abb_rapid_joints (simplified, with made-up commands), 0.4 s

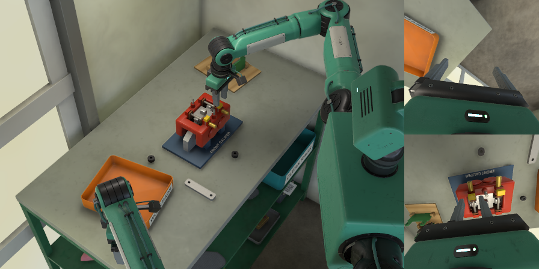R joints 38 94 -44 116 90 -83 55, 420 -527 182, 0 -1 -100, 53 85 0, 35. L joints 81 18 -77 81 80 -98 61, 653 46 202, 0 0 -100, 0 100 0, 110. Torso joints 675. Base. Camera 403 741 1415, 4 -67 -74, -100 -6 0
T_ROB_R: MoveAbsJ [38.1,94.5,-44.2,116.1,90.1,-83.0,55.3], v10, fine, tool0;
T_ROB_R: g_MoveTo 34.6;
T_ROB_L: MoveAbsJ [81.4,18.3,-77.2,80.6,80.1,-98.4,60.7], v10, fine, tool0;
T_ROB_L: g_MoveTo 110.0;
Set_torso [674.5];
Set_base [0.0,0.0,0.0];

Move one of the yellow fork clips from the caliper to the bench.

T_ROB_R: MoveAbsJ [36.3,94.0,-46.0,116.1,87.8,-79.7,56.0], v80, fine, tool0;
